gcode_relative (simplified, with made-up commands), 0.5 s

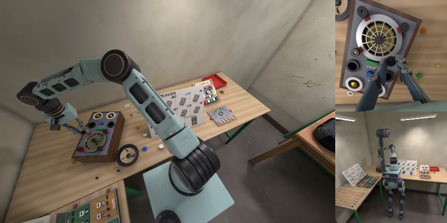R 460 421 985, -1 0 -100, -21 98 0, 23. Base. Head -24 52. Camera -11 104 1548, 56 -25 -79, -41 -91 0

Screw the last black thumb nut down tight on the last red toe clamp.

G91 G1 X17.7 Y-1.9 Z-15.2 A0.0 B-0.1 C13.4 S12.8
